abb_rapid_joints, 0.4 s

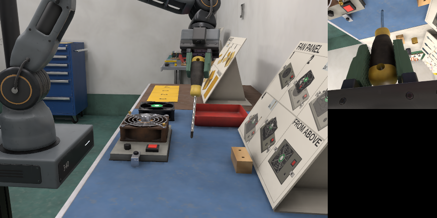R joints -10 22 85 -33 85 -66, 523 -22 195, -7 -56 -83, 99 -13 0, 31. Torso joints 398. Base. Camera 503 -768 288, -8 97 -25, 100 9 1
MoveAbsJ [-9.9,22.4,85.3,-32.8,84.8,-65.7], vmax, fine, tool0;
g_MoveTo 31.3;
Set_torso [398.5];
Set_base [0.0,0.0,0.0];

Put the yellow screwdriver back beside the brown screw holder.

MoveAbsJ [-9.6,29.3,85.8,-40.1,81.6,-61.6], vmax, fine, tool0;
g_MoveTo 21.7;
